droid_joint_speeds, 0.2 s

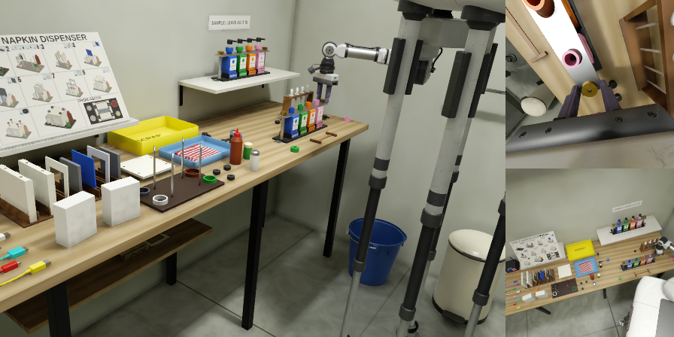R joints 45 87 -89 105 87 -92 129, 730 68 127, 0 0 -100, 93 36 0, 37. Torso joints 660. Base. Camera -1062 1085 581, 86 -34 -38, -33 -94 8

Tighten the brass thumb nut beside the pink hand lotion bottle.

[0.01, 0.05, -0.04, 0.01, 0.04, 0.06, -2.06, 0.66, -0.001, 0.000, 0.000, 0.00]
